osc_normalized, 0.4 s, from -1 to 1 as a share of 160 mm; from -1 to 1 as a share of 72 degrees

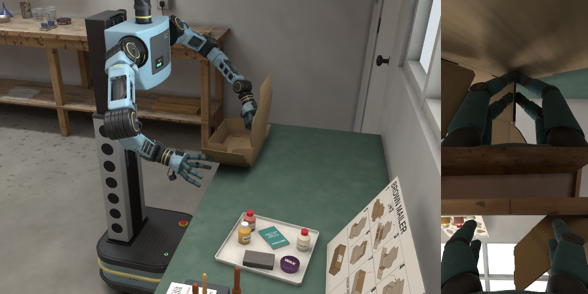R 359 -235 791, 97 -2 -24, 2 100 0, 112, tips 19 -66 131, 19 66 131, -19 66 131, -19 -66 131. L 489 187 789, 47 -54 -69, 72 70 -6, 0, tips 18 6 129, 19 -6 131, -19 -7 130, -19 5 130. Base. Camera 768 -1582 1619, -22 86 -46, 97 25 1

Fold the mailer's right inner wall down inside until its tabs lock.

[0.002, -0.001, 0.000, 0.000, 0.000, 0.000, -1.00, 0.000, 0.000, 0.000, 0.000, 0.000, 0.000, 0.000, -0.006, -0.002, 0.000, 0.000, 0.000, -0.001, -0.001, -0.001, 0.004, -0.008, 0.001, 0.99, 0.000, 0.000, 0.000, 0.000, 0.000, 0.000, 0.000, 0.000, 0.000, 0.000, 0.000, 0.000, 0.000, 0.000, 0.000]
